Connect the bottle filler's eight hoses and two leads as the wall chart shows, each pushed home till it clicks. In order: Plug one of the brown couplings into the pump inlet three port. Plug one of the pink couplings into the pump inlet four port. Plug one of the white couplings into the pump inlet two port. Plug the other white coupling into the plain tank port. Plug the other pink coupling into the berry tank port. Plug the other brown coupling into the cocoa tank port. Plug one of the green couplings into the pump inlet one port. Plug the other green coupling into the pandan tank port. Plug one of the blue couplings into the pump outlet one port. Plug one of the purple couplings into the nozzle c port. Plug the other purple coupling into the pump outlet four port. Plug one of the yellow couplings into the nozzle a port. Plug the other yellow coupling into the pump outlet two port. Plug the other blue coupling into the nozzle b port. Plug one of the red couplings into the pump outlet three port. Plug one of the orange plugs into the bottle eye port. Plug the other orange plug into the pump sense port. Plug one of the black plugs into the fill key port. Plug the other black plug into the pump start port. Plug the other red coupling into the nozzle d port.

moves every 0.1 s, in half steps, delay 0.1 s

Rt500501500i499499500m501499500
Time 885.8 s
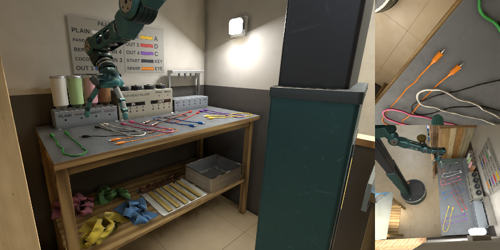C515 R430541444500600500424500565148t500416653i573542653m427542653e465458419

Rt500507501i491495501m509495501
Rt500526506i474485506m526485506
Rt500541507i472484505m528484505
Rt500542503i472484502m528484502
Rt500546494i472484498m528484498
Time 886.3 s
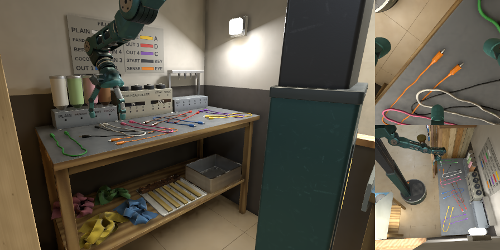C515 R430541444500600500424500565103t500440658i552530657m448530657e465458419

Rt500546483i478487496m522487496
Rt500544474i484491495m516491495
Rt500537467
Rt500528468
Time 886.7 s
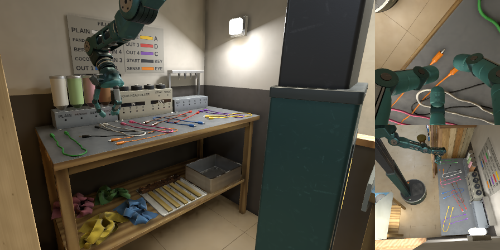C515 R430541444500600500424500565020t500500644i524514654m476514654e465458419

Rt500518477
Rt500508485
hold
hold
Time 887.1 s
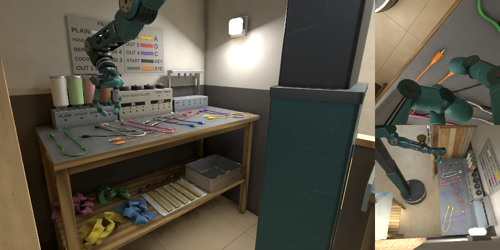C515 R430541444500600500424500565034t500529610i521512652m479512652e465458419

R496510508506496508500
R493526518515488519500
R495542528525480533500
R493556540532472547500
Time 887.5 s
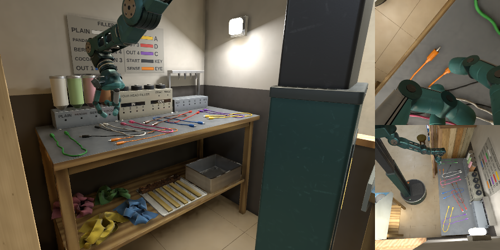C515 R429544446493600505422492562034t500529607i521512652m479512652e469465416

R494562544532464553500
R503560540528458553500
R527542519518446543500
R556522492509434524500
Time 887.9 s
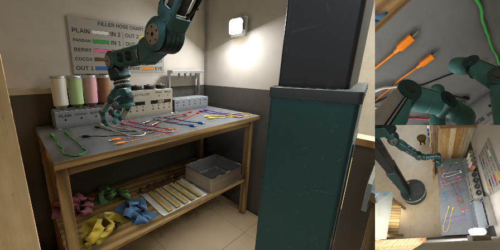C515 R427556455455587519420452535034t500529607i521512652m479512652e486482407

R573500467504436510500
R580482449500448504500
R578470437500460500500
R573464433500468500500
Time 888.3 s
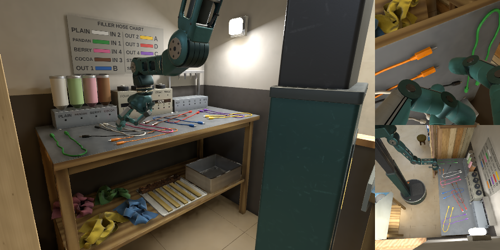C515 R442557449441581498419441497034t500529607i521512652m479512652e502490399

R571464433500472500500
R568464437500474500500
R556468446500478500500
R542476460498484500500
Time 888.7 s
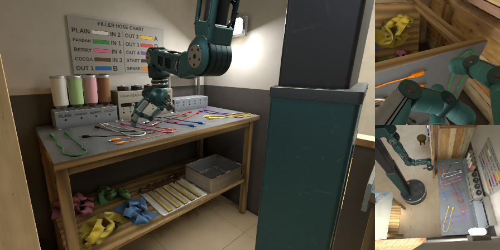C515 R457549434443581485422441479034t500529607i521512652m479512652e515495385

R525488477498490500500
R508496492
hold
R498500500
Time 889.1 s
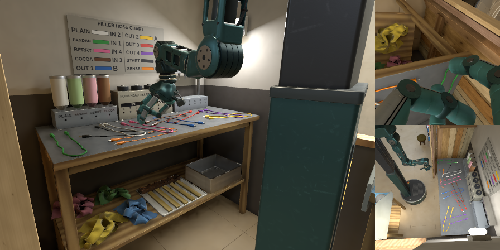C515 R464545428445581480424441473034t500529607i521512652m479512652e518496380

hold
B503500498
B509500493
B519500486
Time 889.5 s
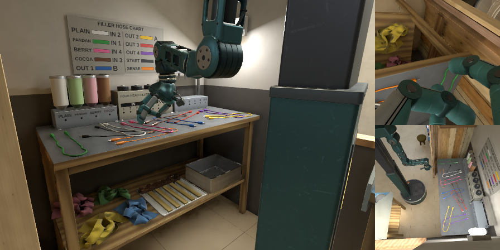C515 R463545428445581480424441473034t500529607i521512652m479512652e518496381

B528499479
B537499473
B545499468
R498502504 B552498463
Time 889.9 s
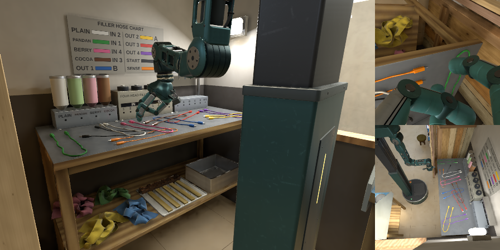C515 R459545440443581484422441478034t500529607i521512652m479512652e511496389

B558498457
B562497456
B566497453
B568497452
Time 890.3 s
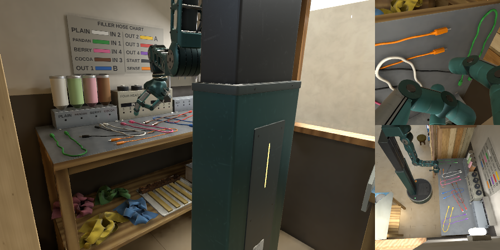C515 R452545466442581491420441488034t500529607i521512652m479512652e497496409

R502500502 B569497452
B568497451
B566497452
B563497454
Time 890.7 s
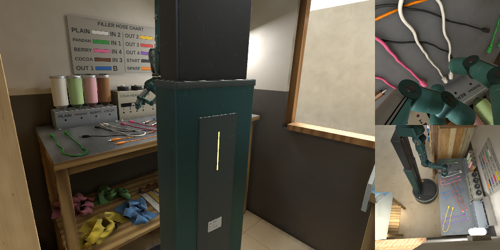C515 R447545499441581499419441500034t500529607i521512652m479512652e483496436

B559497457
B553498462
B547498468
B539498473
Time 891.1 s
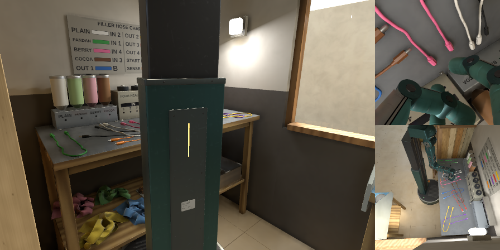C515 R447546528442581507420441511034t500529607i521512652m479512652e474496461

B531499479
R500498496 B522499486
B512499492
hold
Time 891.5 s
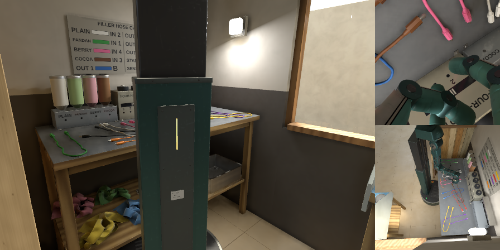C515 R449546544442581511421441516034t500529607i521512652m479512652e471496475

hold
hold
hold
hold
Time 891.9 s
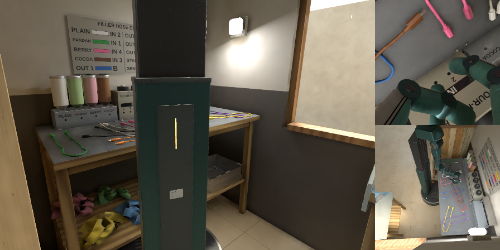C515 R449545544442581511421441516034t500529607i521512652m479512652e471496475

hold
hold
hold
B500500500
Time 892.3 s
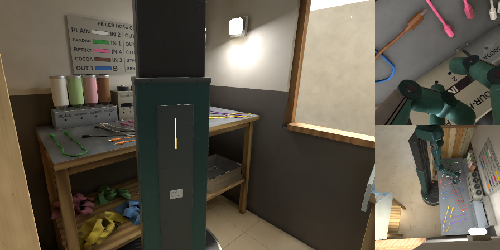C515 R449546545442581511421441516034t500529607i521512652m479512652e471496475

R500506500e500508500
R500520500e500520500
R500526500e500526500
R500522500e500522500
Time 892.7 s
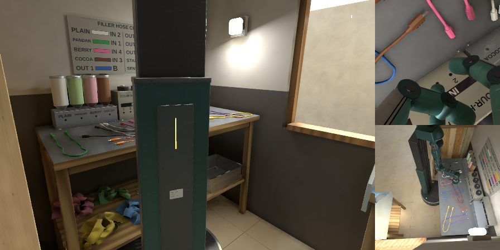C515 R449547545442581512421441516034t500529607i521512652m479512652e471498475

hold
hold
hold
hold
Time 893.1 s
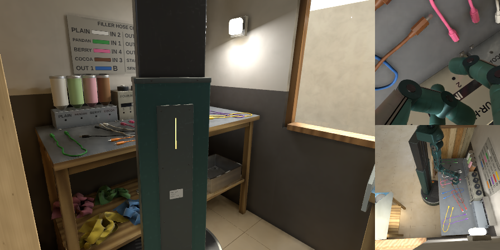C515 R449550545442581512421441516034t500529607i521512652m479512652e471501475

hold
R498506502500482496500
R496512502500462494500
R494516502500444490500
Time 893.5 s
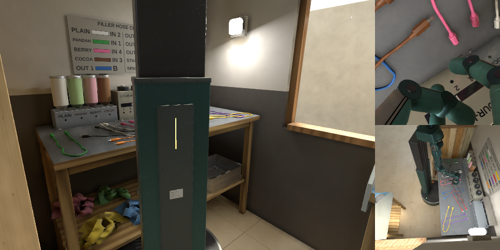C515 R449551545443582506419443509034t500529607i521512652m479512652e471501476

R492520500500430488500
R490522502502424488500
R488522500504424488500
R486520497506426488500
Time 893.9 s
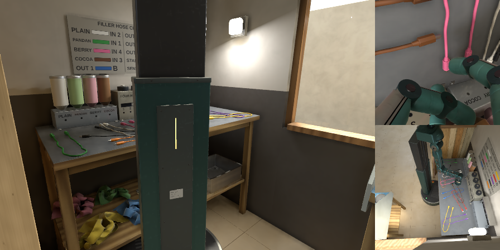C515 R447556544454586479421449465034t500529607i521512652m479512652e469500484

R486520497508430490500
R488516496508444492500
R492510498506460496500
R498506498502480498500
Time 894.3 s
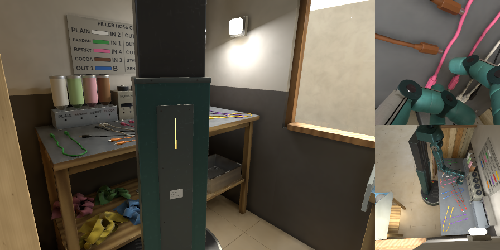C515 R445560543473590466443457430034t500529607i521512652m479512652e467499486

hold
R500500500
hold
R500502500
R504518504502500500500
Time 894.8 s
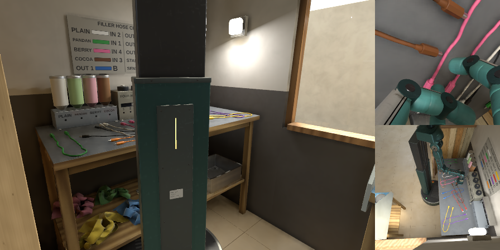C515 R445560543475591465446458427034t500529607i521512652m479512652e467499486

R506534508
R506538508
R506534508500500502500
R504520504
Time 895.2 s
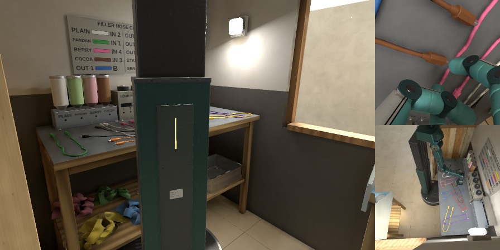C515 R446566544475591466447458427034t500529607i521512652m479512652e467499487

hold
hold
hold
R502512500
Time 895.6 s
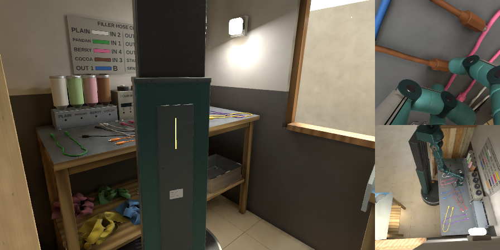C515 R446569545475591466447458427034t500529607i521512652m479512652e467499488

R502524500
R502526500
R500520500
R500512500
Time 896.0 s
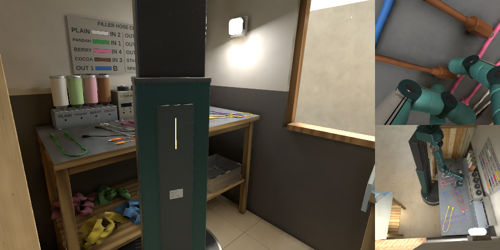C515 R446573545475590466447457427034t500529607i521512652m479512652e467499489

hold
hold
hold
Ri484491497m515491498
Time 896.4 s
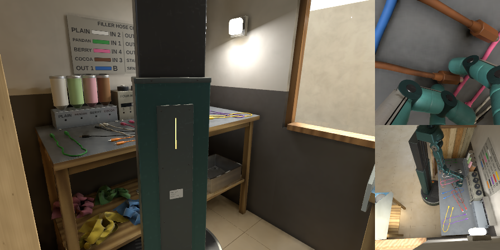C515 R446574545475591466447458427034t500529607i520512652m479512652e467498489

Ri478487488m523487488
Ri477487486m523487486
R500502500i478487484m523487484
Ri478487484m522487484
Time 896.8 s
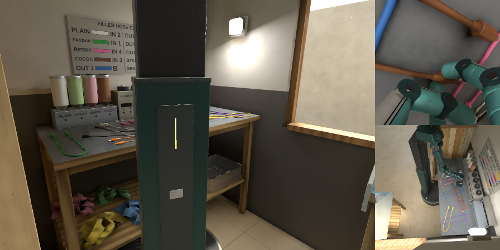C515 R446574545475591466447458427022t500529607i512507650m487507650e467498489

hold
hold
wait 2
R500476500498502500500
R500452502498504502500
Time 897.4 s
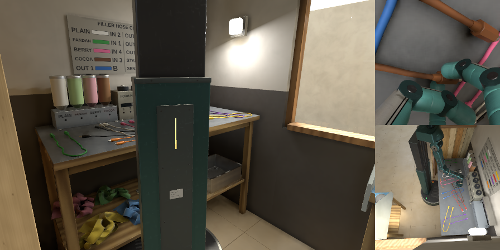C515 R446574545475590466447457427022t500529607i512507650m487507650e467498489

R498440506496516502500
R498442508496534504500
R493460514496552504500
R491484518496566502500
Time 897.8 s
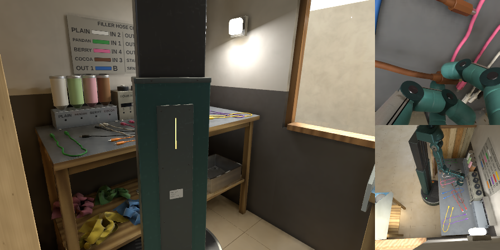C515 R446561546467589470435455438022t500529607i512507650m487507650e467499488

R489494520498572500500
R489494520500572500500
R487494518500572502500
R485494517500572502500
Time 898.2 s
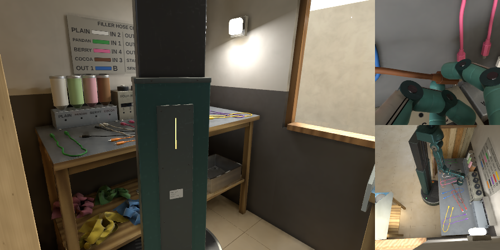C515 R443559551455589490413454480022t500529607i512507650m487507650e467499489

R485496517500572502500
R483496517500572502500
R481494519500574502500
R479494519500574502500
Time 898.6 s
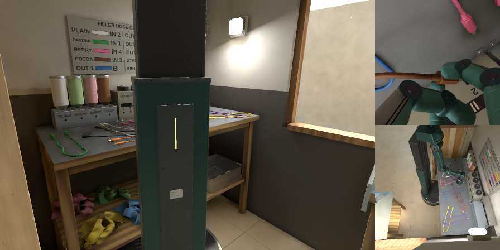C515 R440558556455588516417453528022t500529607i512507649m487507650e467499487

R477498523500572500500
R475504527498566500500
R473516529496544498500
R475522529496520496500
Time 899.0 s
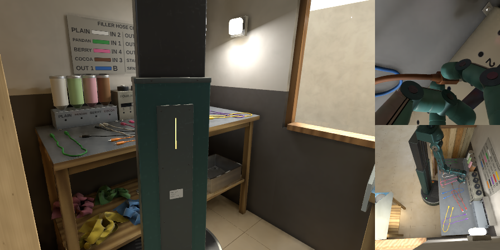C515 R435559561468588535440453565022t500529607i512507649m487507650e465498489

R485516517498506498500
hold
hold
hold
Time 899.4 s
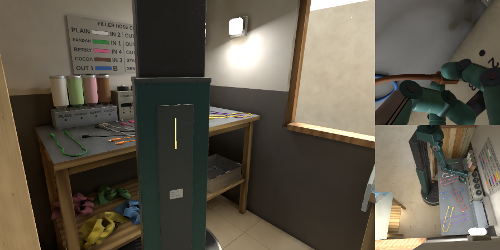C515 R432562564471589535443455569022t500529607i512507649m487507650e462496495

R502500500
hold
R498504504500502500500
R494510508502504502500
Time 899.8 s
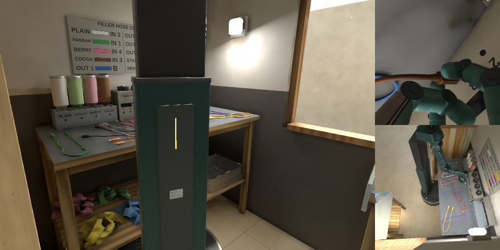C515 R432562564471589535443455569022t500529607i512507649m487507650e462496495

R492514510502506502500
R494516510502506502500
R494512510502504502500
R494506508
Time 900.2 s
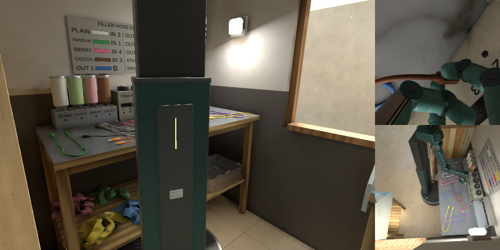C515 R431565566471588537446453570022t500529607i512507649m487507650e461496496

R494502506
R494500506
R496500506
R496500506
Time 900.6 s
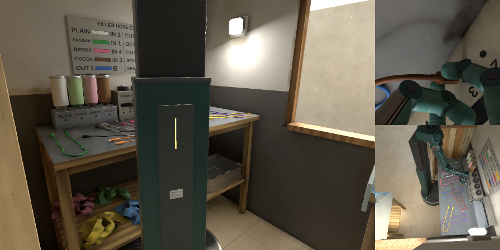C515 R430565568471588538447453570022t500529607i512507649m487507650e460495498

R496498506498500504500
R496498506492500512500
R498500506
R496500506504500496500
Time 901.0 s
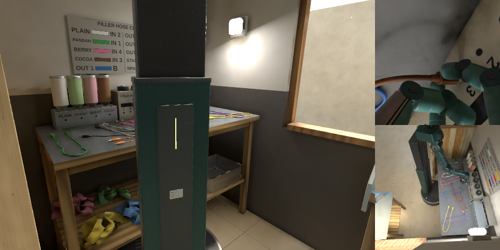C515 R429565569467588534449453572022t500529607i511507649m487508651e460494500

R494498506508500488500
R494498504506500492500
hold
hold
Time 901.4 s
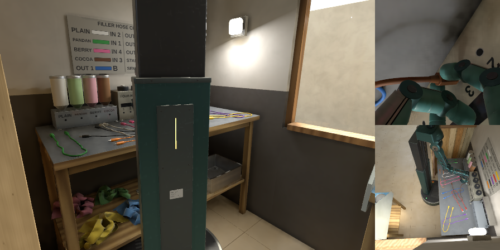C515 R429565569472588538447453570022t500529607i511506648m486508651e459494500

hold
hold
hold
hold
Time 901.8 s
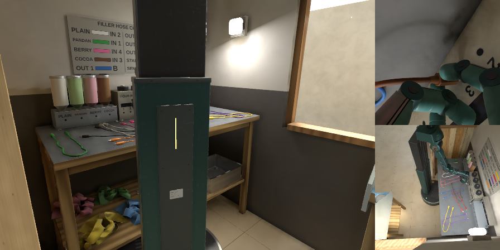C515 R429565569472588538447453570022t500529607i510506648m486508651e459494500

hold
hold
hold
hold
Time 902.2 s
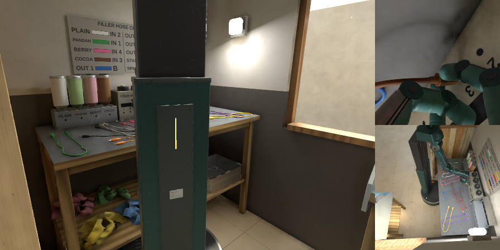C515 R429565569472588538447453570022t500529607i510506648m486508651e459494500

hold
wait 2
R492500502
R488500502
R486500503
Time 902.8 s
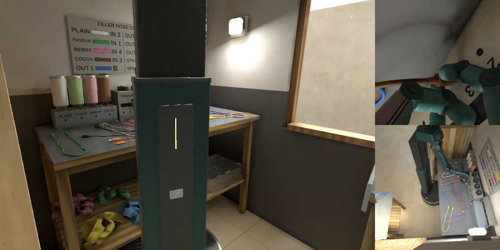C515 R429565569472588538447453570021t500529607i510506648m485509651e459494500

R484500507
hold
hold
hold
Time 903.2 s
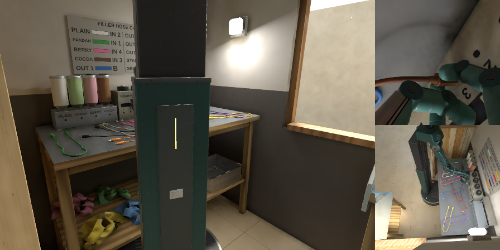C515 R427565570472588538447453571022t500529607i510506648m485509651e458494500

R490498504
R488498502
R488500502
R488500504
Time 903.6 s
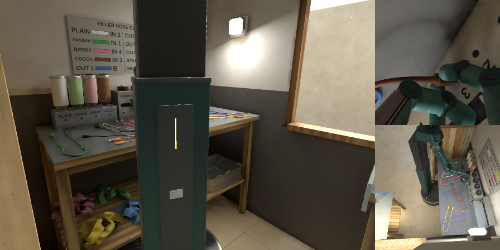C515 R427565570472588538448453571022t500529607i510506648m485509651e458494500

hold
hold
hold
R486498509494498510500
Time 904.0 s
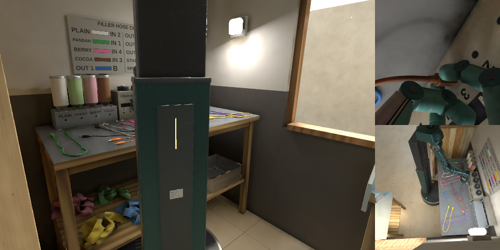C515 R427565570472588538448453571022t500529607i510506648m485509651e458494500

R483496513487498516500
R481494515498498506500
R477496517512496490500
R477500513519496481500
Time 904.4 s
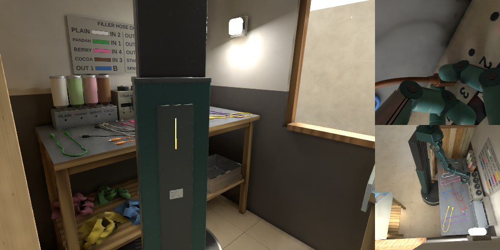C515 R426565571468588534450454573022t500529607i509505647m485509651e458493504

R475496513519498483500
R477494515506498498500
R477494519493496514500
R479492521487496522500
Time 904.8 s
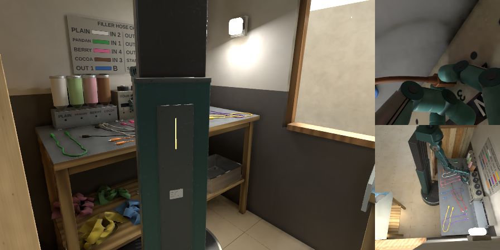C515 R426566571477588541446454570021t500529607i509505647m485509651e456493502

R477492521489496522500
R475494519504496502500
R473494519517496487500
hold
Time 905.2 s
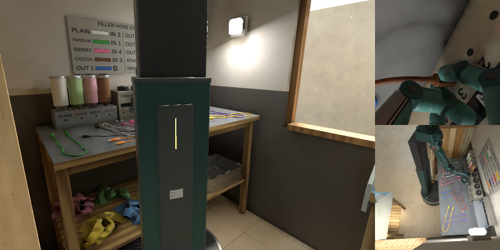C515 R426565571470589534449454573021t500529607i509505647m485509651e457492504

R477494517504498502500
R484494511
R490496504502496504500
R492498500
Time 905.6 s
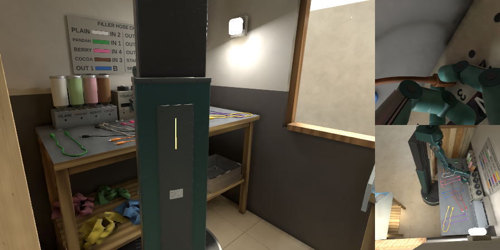C515 R426565571473589538448454572021t500529607i509505647m484509651e457493503

R496498496
R496498494
hold
hold
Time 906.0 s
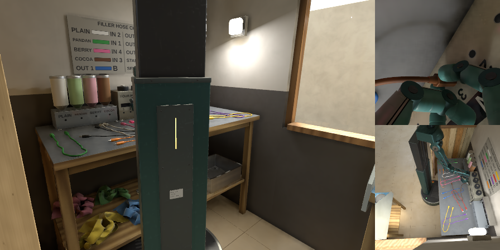C515 R426565571472588538448453571022t500529607i509505647m484509651e458494501

Ri511506498m492505500
Rm487507499
Ri511506498m488507498
R498500498i512507500m489506499
